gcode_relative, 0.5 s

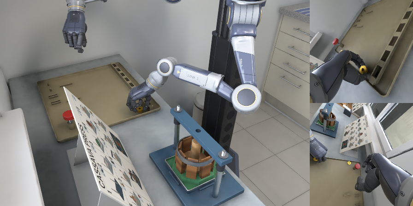R 574 -102 274, 0 0 -100, 52 85 0, 20, tips 16 23 106, 17 71 108, 6 43 74, -10 41 66, -21 39 60. L 421 42 28, 1 0 -100, -82 57 0, 22, tips 15 -27 124, 24 -65 125, 6 -64 125, -10 -40 63, -21 -39 57. Base. Camera 860 855 725, -43 -68 -59, -84 54 -1

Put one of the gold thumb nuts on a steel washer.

T1 G91 G1 X0.0 Y0.0 Z0.0 A0.0 B0.0 C0.0 S20.0
T2 G91 G1 X1.1 Y35.0 Z96.7 A-0.1 B-0.1 C5.2 S6.9
T2 M100 (thumb) -0.1 -6.2 -2.9
T2 M100 (index) 0.2 3.6 -0.8
T2 M100 (middle) -0.6 3.9 -2.4
T2 M100 (ring) 0.1 -0.9 -4.4
T2 M100 (little) -0.7 -0.6 -2.7
